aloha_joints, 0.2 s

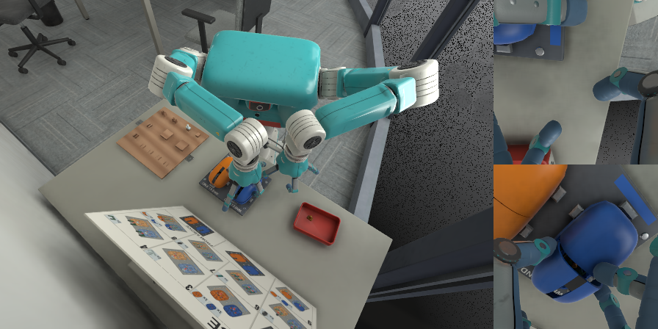R joints 137 23 -97 56 128 -90 -5, 537 25 36, 0 0 -100, 46 89 0, 48, tips 0 -31 122, 90 0 114, 0 31 123, -86 0 117. L joints 143 57 -107 99 -52 77 -97, 485 136 26, 2 -5 -100, -92 -39 0, 43, tips 0 28 111, 101 0 104, 0 -28 111, -96 0 109. Torso joints 138. Base. Camera 844 75 644, -53 -8 -84, -18 98 2
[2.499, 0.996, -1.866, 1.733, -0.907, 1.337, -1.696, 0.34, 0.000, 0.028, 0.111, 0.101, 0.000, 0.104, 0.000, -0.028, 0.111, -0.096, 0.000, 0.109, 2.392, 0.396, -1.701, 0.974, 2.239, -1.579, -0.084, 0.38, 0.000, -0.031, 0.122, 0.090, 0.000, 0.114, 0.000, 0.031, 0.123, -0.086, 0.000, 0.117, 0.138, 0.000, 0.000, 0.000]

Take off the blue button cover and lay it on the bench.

[2.492, 0.949, -1.880, 1.702, -0.903, 1.374, -1.694, 0.34, 0.000, 0.028, 0.111, 0.089, 0.000, 0.115, 0.000, -0.027, 0.111, -0.096, 0.000, 0.109, 2.396, 0.391, -1.697, 0.957, 2.240, -1.593, -0.092, 0.26, 0.000, 0.002, 0.104, 0.084, 0.000, 0.118, 0.000, -0.015, 0.092, -0.086, 0.000, 0.117, 0.138, 0.000, 0.000, 0.000]
